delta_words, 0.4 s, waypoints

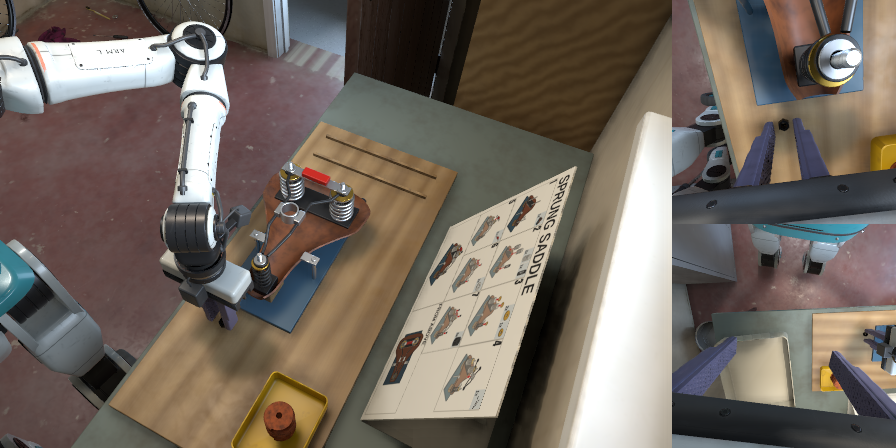R -385 481 163, 0 100 0, 61 0 79, 128. L -175 825 397, 0 100 0, 89 0 -45, 26. Base. Camera 870, 2 81 58, 100 -2 0

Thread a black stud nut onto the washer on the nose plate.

R right 0 L down 15 B500500500
